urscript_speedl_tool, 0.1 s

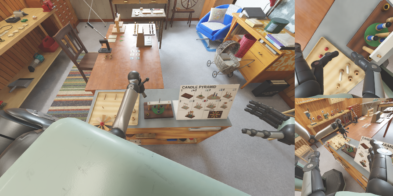R 400 390 169, -77 27 58, 63 14 76, 126, tips 0 -75 145, 23 74 147, 0 74 147, -23 74 147. L -44 691 508, 16 97 18, 59 5 -81, 31, tips 0 28 145, 23 -102 129, 0 -21 146, -23 -103 129. Base. Head 22 56. Camera 835, 0 83 56, 100 0 0

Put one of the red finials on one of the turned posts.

speedl(in_tool([0.000, 0.000, 0.000, 0.00, 0.00, 0.00]), a=5) # right
rq_move(0) # right
set_thumb([0.000, 0.000, 0.000]) # right
set_index([0.000, 0.000, 0.000]) # right
set_middle([0.000, 0.000, 0.000]) # right
set_ring([0.000, 0.000, 0.000]) # right
speedl(in_tool([-0.045, -0.091, 0.082, 0.14, 0.06, -0.32]), a=5) # left
rq_move(193) # left
set_thumb([0.000, -0.036, -0.003]) # left
set_index([0.000, 0.000, 0.000]) # left
set_middle([0.000, 0.000, 0.000]) # left
set_ring([0.000, 0.000, 0.000]) # left
set_base([0.000, 0.000, 0.00])
set_head([0.00, 0.00])
